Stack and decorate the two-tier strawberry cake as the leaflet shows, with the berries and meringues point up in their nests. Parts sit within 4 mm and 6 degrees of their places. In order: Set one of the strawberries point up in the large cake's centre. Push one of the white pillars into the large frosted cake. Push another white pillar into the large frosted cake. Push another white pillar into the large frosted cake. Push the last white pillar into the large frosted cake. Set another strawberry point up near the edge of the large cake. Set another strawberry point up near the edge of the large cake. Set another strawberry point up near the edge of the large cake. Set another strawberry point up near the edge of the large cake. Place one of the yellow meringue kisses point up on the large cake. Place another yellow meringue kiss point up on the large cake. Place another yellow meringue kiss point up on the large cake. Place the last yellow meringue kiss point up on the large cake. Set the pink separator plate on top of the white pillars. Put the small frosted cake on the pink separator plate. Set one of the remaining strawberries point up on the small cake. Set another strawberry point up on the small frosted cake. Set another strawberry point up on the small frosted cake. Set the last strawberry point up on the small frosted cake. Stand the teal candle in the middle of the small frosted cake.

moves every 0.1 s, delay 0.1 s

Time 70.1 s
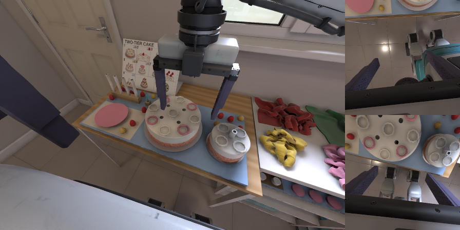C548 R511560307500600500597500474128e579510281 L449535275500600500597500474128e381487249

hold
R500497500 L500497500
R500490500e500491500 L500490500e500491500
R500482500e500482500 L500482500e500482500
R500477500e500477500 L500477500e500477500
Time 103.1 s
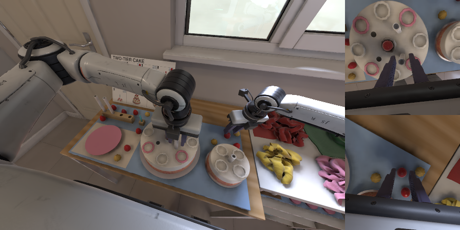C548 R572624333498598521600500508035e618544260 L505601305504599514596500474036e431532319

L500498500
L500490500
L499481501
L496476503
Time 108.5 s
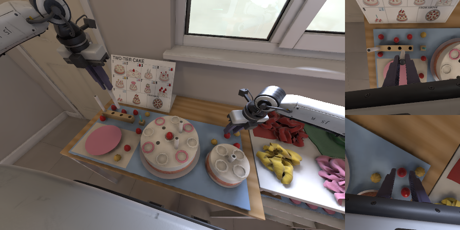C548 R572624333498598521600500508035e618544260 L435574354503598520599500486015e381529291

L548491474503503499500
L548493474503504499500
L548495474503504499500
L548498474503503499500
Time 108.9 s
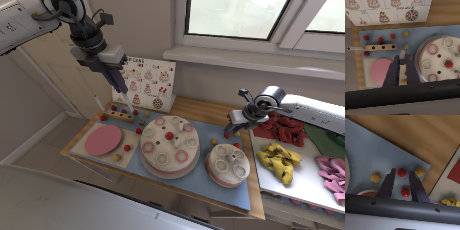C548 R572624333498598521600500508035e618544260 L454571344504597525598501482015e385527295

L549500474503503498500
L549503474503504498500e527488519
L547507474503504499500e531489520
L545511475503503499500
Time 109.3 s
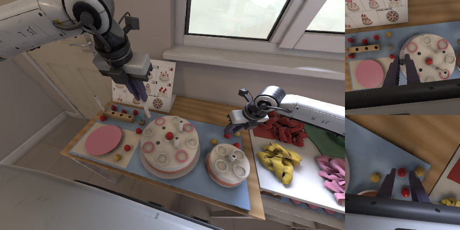C548 R572624333499598521600500508035e618544260 L477572331507595530597501476015e399522306

L537515480503502499500
L523515487502502499500
L512513494
L505511498
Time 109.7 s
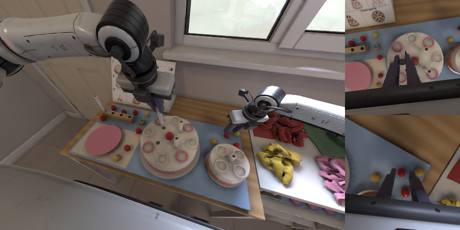C548 R572624333498598521600500508035e618544260 L489578325509594533596500474015e409523312

L501508499
hold
hold
hold
L499503501
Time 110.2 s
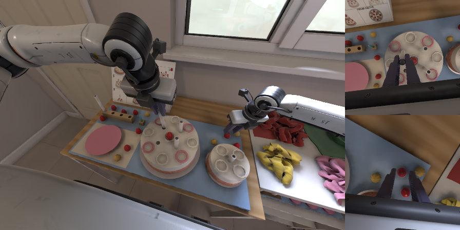C548 R572624333498598521600500508035e618544260 L489580324509594533596500474015e409524312

L498506501
L499505499
L500503498
L500502498
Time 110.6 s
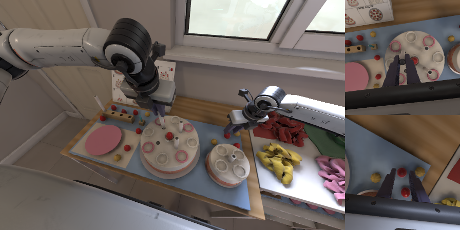C548 R572624333498598521600500508035e618544260 L489582324509594533597500474015e409525312

L500502499499501500500
L501501505494501501500
L503501511488500503500
L504502515486500504500
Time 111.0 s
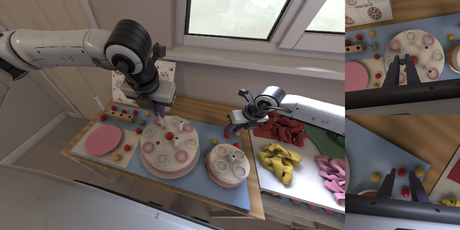C548 R572624333498598521600500508035e618544260 L489582326508596527596500473015e410525313

L504503514488500503500
L502502508493500502500
hold
hold
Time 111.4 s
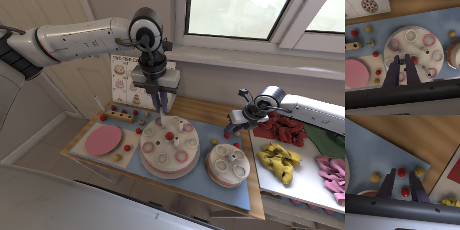C548 R572624332498598521600500508035e618544260 L490583330504599512596500473015e414526314

hold
L500510501
L500521501
L500531501
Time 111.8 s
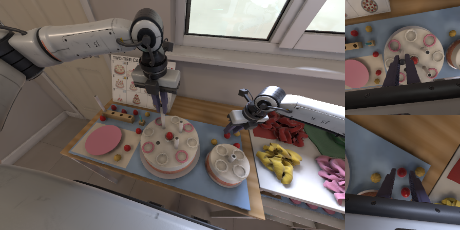C548 R572624333498598521600500508035e618544260 L490586330504599513596500473015e413528315

L500536500
L500530499e498510500
L500521500500500500521
L500510500
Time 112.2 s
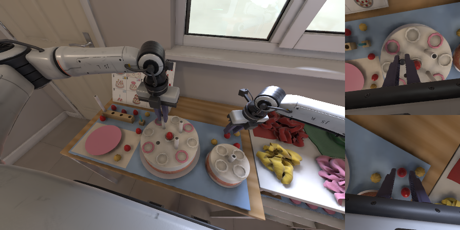C548 R572624332498598521600500508035e618543260 L490599330504599513596500473015e413533315

hold
hold
hold
hold
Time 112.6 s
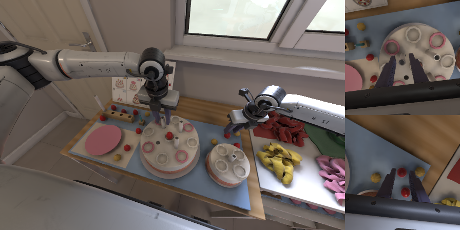C548 R572624333498598521600500508035e618543260 L490601330503599512596500473036e413533315

L500498500
L500489500
L499480501
L496476502500499500500
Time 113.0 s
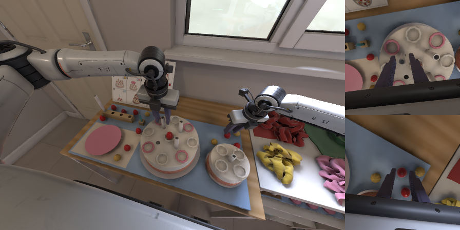C548 R572624333498598521600500508035e618543260 L490597330504599513596500473036e413531315

L491476504
L478477509500498500500
L465478515500496500500
L456484519500495500500
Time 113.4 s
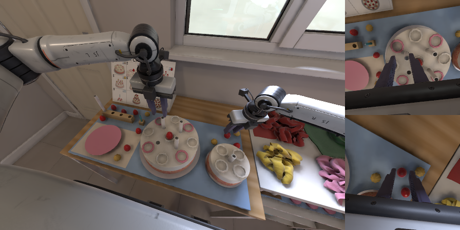C548 R572624333498598521600500508035e618543260 L483587333503599513597500476036e405528311

L453489521500495500500
L451494522500494501500
L451496522500494501500
L450499522500495500500e473501478
